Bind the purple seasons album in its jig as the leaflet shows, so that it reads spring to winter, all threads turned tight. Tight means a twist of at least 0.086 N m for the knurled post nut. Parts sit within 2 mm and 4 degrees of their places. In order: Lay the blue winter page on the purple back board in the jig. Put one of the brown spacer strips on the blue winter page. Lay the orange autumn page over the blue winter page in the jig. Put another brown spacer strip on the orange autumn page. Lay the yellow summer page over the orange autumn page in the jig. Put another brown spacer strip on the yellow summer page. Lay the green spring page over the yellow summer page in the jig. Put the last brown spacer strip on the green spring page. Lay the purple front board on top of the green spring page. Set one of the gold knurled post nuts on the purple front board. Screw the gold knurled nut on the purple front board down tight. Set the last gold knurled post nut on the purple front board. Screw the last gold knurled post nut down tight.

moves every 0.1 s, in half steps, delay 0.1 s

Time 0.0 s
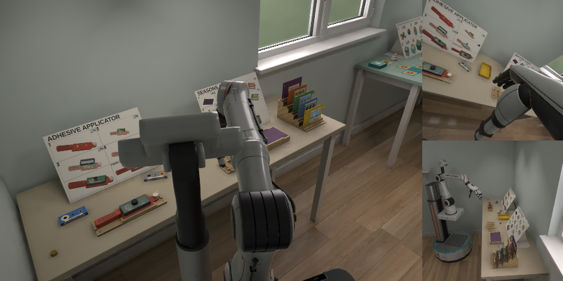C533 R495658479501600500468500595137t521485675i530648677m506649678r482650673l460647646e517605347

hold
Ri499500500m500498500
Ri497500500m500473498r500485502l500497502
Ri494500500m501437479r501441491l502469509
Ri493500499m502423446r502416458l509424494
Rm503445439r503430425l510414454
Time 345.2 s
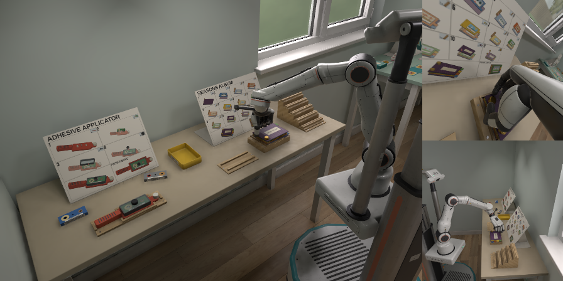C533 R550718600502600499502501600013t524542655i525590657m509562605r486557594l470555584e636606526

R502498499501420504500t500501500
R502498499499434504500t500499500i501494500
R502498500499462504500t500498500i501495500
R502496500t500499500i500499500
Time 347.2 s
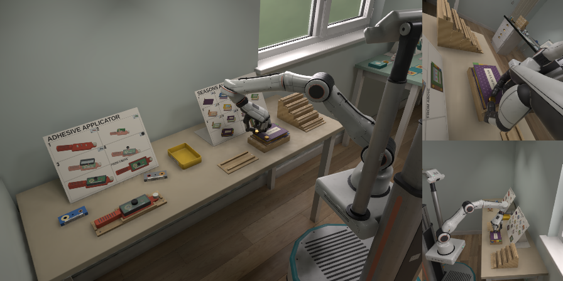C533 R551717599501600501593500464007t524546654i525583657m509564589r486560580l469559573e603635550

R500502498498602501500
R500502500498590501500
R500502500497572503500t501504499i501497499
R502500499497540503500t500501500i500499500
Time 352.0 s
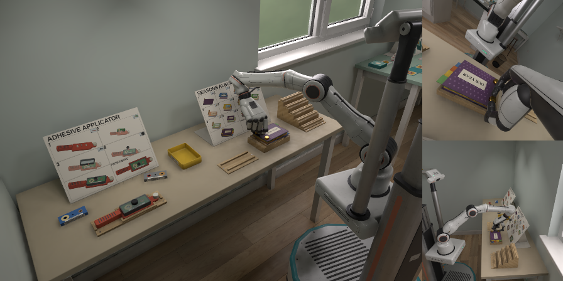C533 R550718599502600500546500411007t524546654i526584656m509564589r486560580l469559572e607638559

R502498499499470504500i500502500
R503500497500440502500t500498500i500502500
R503500497500418500500t500498500i500503500
R502500499500404500500t500496500i499503500
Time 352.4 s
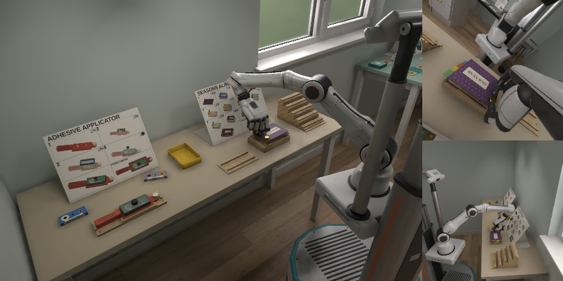C533 R551718599500600500576500435011t524544655i526587656m509564589r486560580l469559572e604639555

R504498499502396500500
R504498499502392499500t500499500i499502500m500499505r500499502l501498503
R504496501502390499500i500502500m500499507r500500505l501498505
R502496500502388499500m500498507l501498505
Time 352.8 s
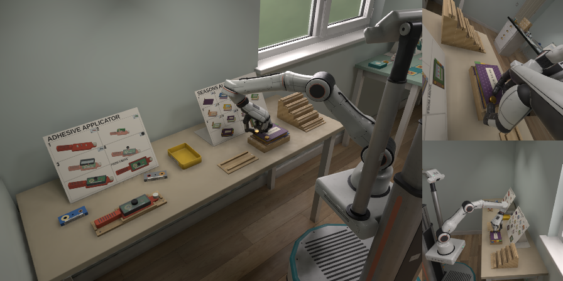C533 R551718599500600499600500510014t524542655i525590656m509563593r486559582l469557575e607628543

R502496500502390499500r500499503l500499502
R502496500502394500500i500501501l500500501
R502496500502398500500r500499501
R500496500502396500500
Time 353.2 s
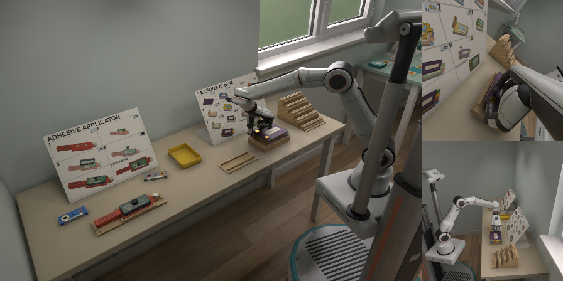C533 R551718600501600499562500579014t524542655i525591656m509562597r486559585l469557578e621614531

R500496498501398502500
R500496498501402504500
R500498498501408504500t500504500i500497500m500500509r500499508l501499507
R502498500501416502500t500505500i500495500
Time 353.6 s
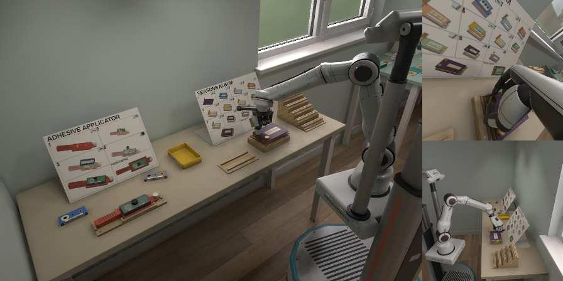C533 R550718600502600499492501600013t524543655i525590656m509562599r486558588l469556579e639606525

R502498499501424504500t500501500l501499505
R502496499501450504500i500499500
R502498499501480504500t500501498i501497498m500500499r500500499l500500499
Rt500505498i501496498m500500496r500500496l500500496
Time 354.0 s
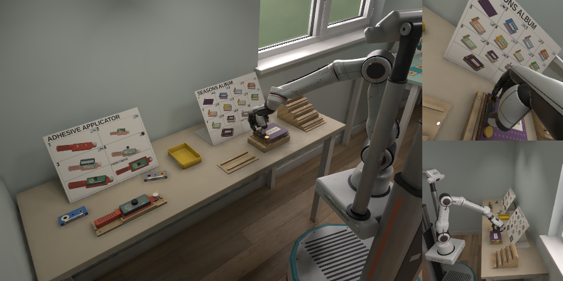C533 R550718599501600500456501590010t525544654i525588656m509562605r486558593l470556584e646604523

R502498500500502502500t500507498i501494498m500500495l501500496
R504498501500522500500m500500495r500500496l501501496
R504498501500552500500t500506499i500496499m500500495r500500496l501501496
R502500499500576500500t501506498i501495498m500500496r499500496
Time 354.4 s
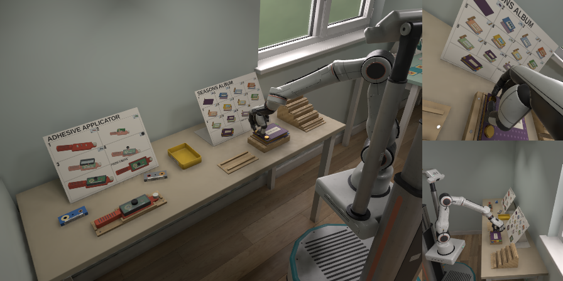C533 R550718599500600499473501596006t524547654i526585656m509562598r486557588l470556579e643604523

R502500499500588498500m500500496r499501496l500501497
R502500499500594498500t501506498i501494498m500500496r500501496l500501497
R502500499500598498500m500500496r500501496l500501497
R502500499499602498500m500500496r500501496l500501497
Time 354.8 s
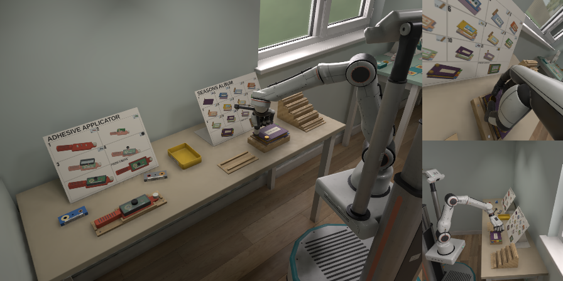C533 R551717600499600500542500591005t525547655i526584656m509562593r486558583l469558575e628610528

R503502497499602498500
R503502497499606498500m500501497r499502498l500501498
R503502497497608497500
R500502498496608499500
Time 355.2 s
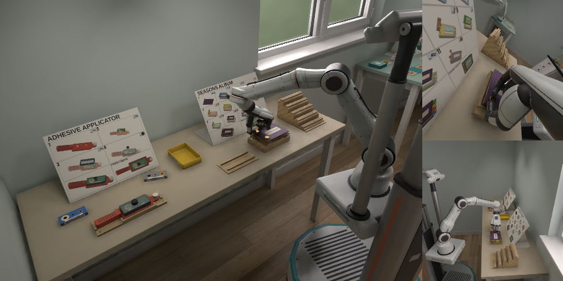C533 R551717599500600501594500534006t525547655i526584656m509563589r486560580l469559572e610623538

R500502498496610499500
R501502496496610499500
R501502496498610501500
R501502496498606501500
